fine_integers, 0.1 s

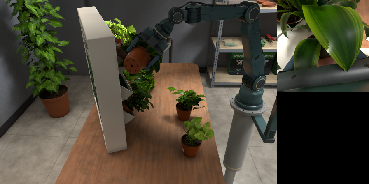R 548 195 506, 67 9 -74, -74 19 -64, 95. Camera 428 1042 878, 13 -84 -53, -99 -12 -5
54799,19490,50558,-16009,18858,-5198,9497

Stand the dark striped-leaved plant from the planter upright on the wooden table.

54723,19696,50561,-16034,18855,-5154,8719
